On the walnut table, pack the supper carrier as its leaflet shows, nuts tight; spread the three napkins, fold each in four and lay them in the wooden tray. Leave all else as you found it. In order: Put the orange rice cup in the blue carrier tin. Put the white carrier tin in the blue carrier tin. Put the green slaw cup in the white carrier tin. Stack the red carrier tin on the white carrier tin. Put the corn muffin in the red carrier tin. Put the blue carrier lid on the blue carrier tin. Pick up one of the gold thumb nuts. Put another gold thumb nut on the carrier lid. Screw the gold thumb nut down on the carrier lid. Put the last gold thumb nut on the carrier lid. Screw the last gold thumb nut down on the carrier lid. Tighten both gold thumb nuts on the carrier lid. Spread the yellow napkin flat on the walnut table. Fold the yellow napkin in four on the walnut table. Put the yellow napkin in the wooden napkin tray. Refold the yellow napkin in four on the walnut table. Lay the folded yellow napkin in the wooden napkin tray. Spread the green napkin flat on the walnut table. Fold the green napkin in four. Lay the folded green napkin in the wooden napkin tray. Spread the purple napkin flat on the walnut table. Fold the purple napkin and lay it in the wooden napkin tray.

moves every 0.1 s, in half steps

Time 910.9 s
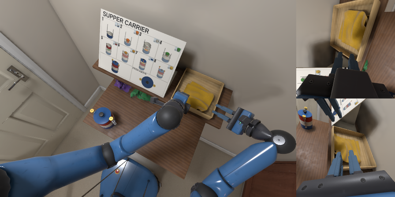C567 R579649302446553566539446575020e556654217 L543647315540568561469573439020e464658252

R500500504495504496500 L484504497
R498502508494504495512 L478506494500496500503
R498502510491506491500 L471510491500494500500
R499502513487508490514 L467510491501494498504
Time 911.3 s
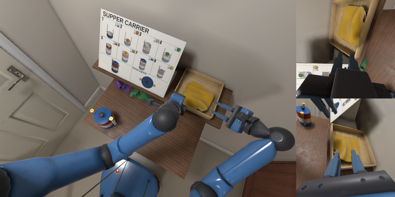C567 R579649304451558565539448576032e556654219 L539649314538568563471573438020e461660251

R500504513487508490500 L464512492501494498500
R499504513487508490506 L464512492501494498503
R499504511486510487500 L463512489500494500500
R499504511486510487506 L465512490500494500500
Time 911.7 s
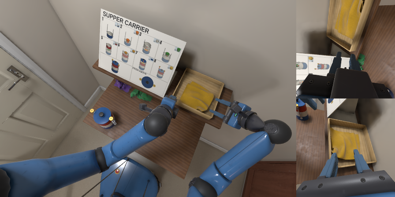C567 R579650307461569561540453578044e554653222 L531651312536567565474574438025e455664248

R499502511487508490500 L466516493500494500500
R500502513487508490507 L464520496500494500500
R500504513487508490500 L465522499501492498500
R499506513487508490504 L468526503503492499500
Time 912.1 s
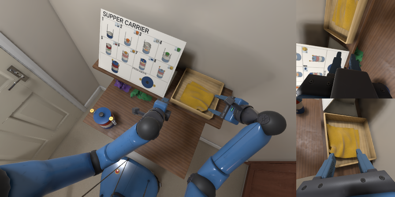C567 R579651309470577556541457580057e553651226 L523655311534567567478574437025e448667245

R499506511485508489500 L469530505502492501500
R499506511486508487500 L469532505502492501500
R501508512486506487500 L469534505503492499500
R501510512484506488505 L468534507503492499500
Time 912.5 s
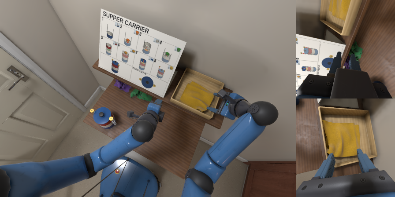C567 R579653312481585549542462582061e551649231 L516663312530565570482575437025e440670242

R501510512484506488500 L468532507502492501500
R499512511484506488500 L468534507502492501500
R499512511484506488500 L469534505503492499500
R501510512484506488504 L469534505504492502500
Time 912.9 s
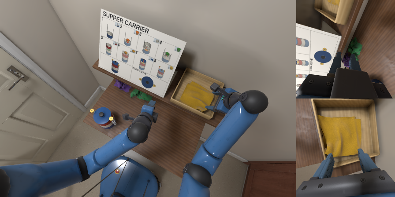C567 R579655315491592538543469585066e549646236 L509670313525564572486576437025e433671238

R500510513484506488500 L468534507504492502500
R499510511484506488503 L468534507503492499500
R499510511484506488500 L468532507503492499500
R499510511484506488500 L469532505502492501500
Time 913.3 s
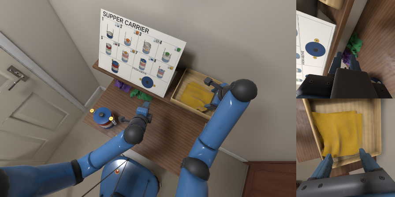C567 R579658317501596526544476586073e546643241 L502678315521563575490578438025e426672235

R502508510485504489500 L473528505502494501500
R501506507489502490500 L479522503502496501500
R500504504492502494500 L486516502502496501500
R499502502495502496500 L491510500
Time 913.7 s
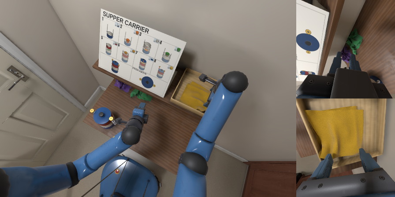C567 R579659319508598517545481587073e544640245 L498683316517562577492579439025e422673233

L496504500
R500500500
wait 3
R500500500
R500502500
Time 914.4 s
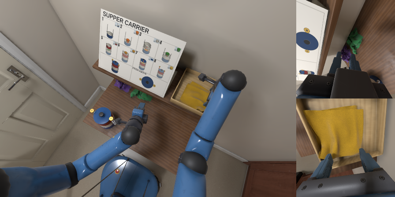C567 R579660319509598517545481587073e544640245 L497684316517562577492579439025e422673233

R501504498499500502500
R501506498497500501500
R500508500497500501500
R499510502497500501500
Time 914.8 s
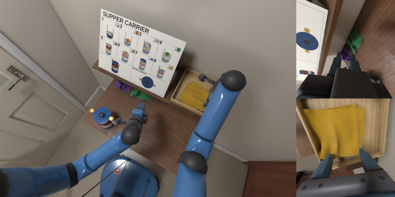C567 R579661319508598515545483587073e544639246 L497683316517562577492579439025e422673233

R500510500497500501500
R500510500496500503500
R500510500
R500510500497500501500
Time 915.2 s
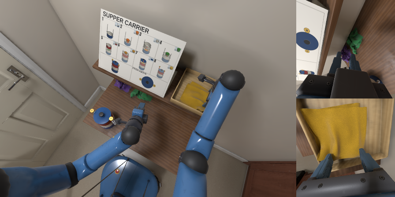C567 R579663319507599513546485588073e545639246 L497684316517562577492579439025e422673233

R498510499497500501500
R500510500497500501500
R500512500496500503500
R500510500496500503500
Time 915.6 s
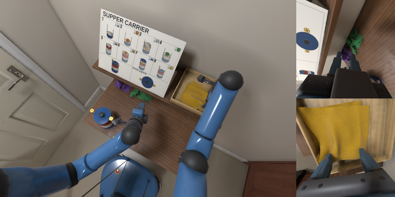C567 R579666319506599510546488588073e545638246 L497684316517562577492579439025e422673233

R500510500497500501500
R500510500497500501500
R500510500497500501500
R500510500497500501500
